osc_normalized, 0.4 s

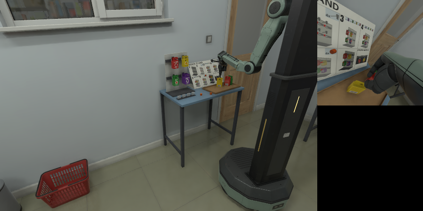R 655 2 151, 8 -4 -100, 73 -68 8, 3, tips 19 40 148, 22 71 150, 8 53 80, -13 49 71. Base. Camera -875 985 622, 89 -16 -43, -21 -98 -8

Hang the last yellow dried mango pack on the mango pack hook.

[0.012, 0.002, -0.007, 0.063, -0.014, -0.704, 0.55, 0.000, -0.082, 0.000, -0.010, 0.070, 0.001, 0.000, -0.007, 0.019, 0.000, -0.006, 0.034, 0.000, 0.000, 0.000]
